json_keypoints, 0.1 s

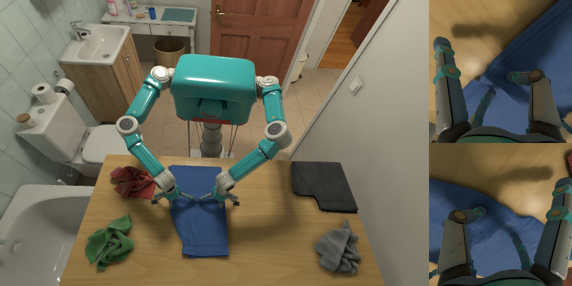R 546 -138 861, -1 8 -100, -100 -1 0, 69, tips 0 -41 123, 96 0 108, 0 41 123, -94 0 111. L 530 78 865, 1 -9 -100, 98 18 -1, 31, tips 0 24 119, 93 0 112, 0 -21 118, -93 0 111. Base. Camera 892 47 1881, -57 -2 -82, -9 99 4
{"right": {"points": [546.7, -147.8, 981.1, 590.5, -137.2, 861.3, 501.6, -138.3, 861.7], "thumb": [0.0, -40.9, 123.3], "index": [96.1, 0.0, 108.4], "middle": [0.0, 41.3, 123.5], "ring": [-93.7, 0.0, 110.8]}, "left": {"points": [528.3, 88.1, 984.1, 554.6, 82.1, 864.4, 504.4, 72.9, 864.7], "thumb": [0.0, 23.6, 119.3], "index": [92.5, 0.0, 111.9], "middle": [0.0, -20.8, 118.0], "ring": [-92.9, 0.0, 111.3]}, "base": [0.0, 0.0, 0.000]}

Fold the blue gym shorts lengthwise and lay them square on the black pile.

{"right": {"points": [546.7, -147.9, 980.7, 578.3, -138.0, 860.9, 513.8, -137.7, 861.3], "thumb": [0.0, -27.9, 120.3], "index": [92.6, 0.0, 111.4], "middle": [0.0, 21.7, 118.5], "ring": [-93.2, 0.0, 110.8]}, "left": {"points": [528.1, 87.9, 983.6, 571.5, 85.8, 863.7, 487.2, 68.9, 864.4], "thumb": [0.0, 39.7, 123.3], "index": [96.0, 0.0, 108.9], "middle": [0.0, -40.1, 122.8], "ring": [-96.8, 0.0, 108.0]}}
